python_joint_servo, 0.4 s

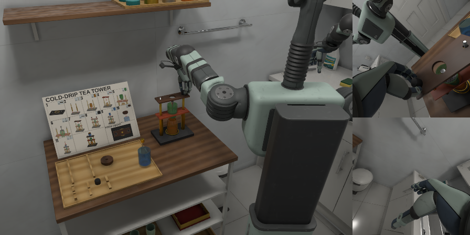R joints 164 52 58 126 75 -16 -20, 418 -238 428, 0 0 -100, 100 0 0, 81, tips 13 -10 103, 18 89 104, 3 90 105, -11 90 102. L joints 111 25 9 43 -23 -103 -135, 528 334 248, 0 1 -100, 81 59 1, 19, tips 13 -22 105, 20 -55 105, 5 -53 105, -8 -34 55. Torso joints 758. Base. Camera -768 360 879, 85 1 -52, 1 -100 0
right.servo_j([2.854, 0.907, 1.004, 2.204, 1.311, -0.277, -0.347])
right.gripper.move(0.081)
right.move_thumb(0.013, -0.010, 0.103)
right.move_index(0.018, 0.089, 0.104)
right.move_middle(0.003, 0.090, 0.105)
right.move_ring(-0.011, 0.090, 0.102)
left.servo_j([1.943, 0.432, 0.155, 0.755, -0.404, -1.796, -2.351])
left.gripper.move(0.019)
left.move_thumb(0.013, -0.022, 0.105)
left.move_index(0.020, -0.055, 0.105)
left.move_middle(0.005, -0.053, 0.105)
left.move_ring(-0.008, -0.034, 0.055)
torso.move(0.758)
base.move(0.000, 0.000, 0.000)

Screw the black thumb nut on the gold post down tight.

right.servo_j([2.855, 0.906, 1.005, 2.206, 1.312, -0.278, -0.344])
left.servo_j([1.890, 0.337, 0.061, 0.660, -0.622, -1.922, -2.543])
left.gripper.move(0.001)
left.move_thumb(0.014, -0.046, 0.097)
left.move_index(0.018, -0.043, 0.101)
left.move_middle(0.005, -0.042, 0.101)
left.move_ring(-0.008, -0.034, 0.051)
